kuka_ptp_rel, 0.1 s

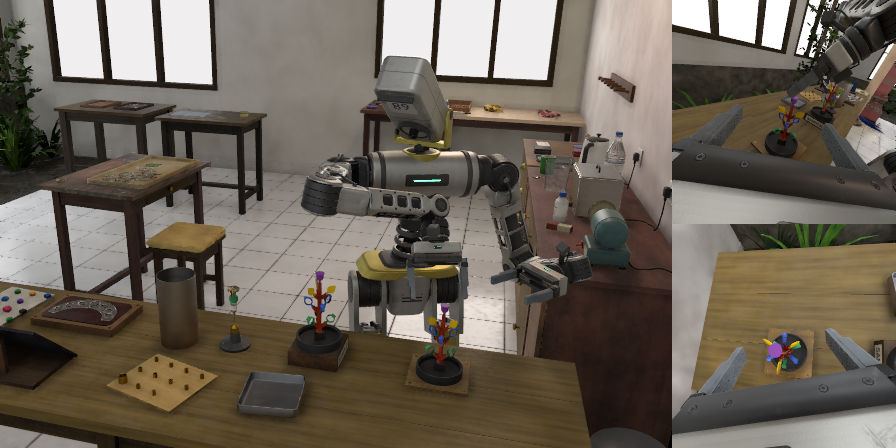R joints 97 20 -102 127 -122 92 -65, 393 -39 1018, 57 -4 -82, -11 -99 -2, 110. L joints -4 19 13 116 -80 80 -64, 380 146 1016, 29 -95 -9, -96 -30 0, 110. Torso joints 461. Base. Camera 1675 -481 1649, -93 14 -33, 14 99 2

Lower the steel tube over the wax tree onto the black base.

R: PTP_REL {A1 1.04, A2 4.36, A3 0.53, A4 0.69, A5 1.49, A6 -0.59, A7 -2.20}
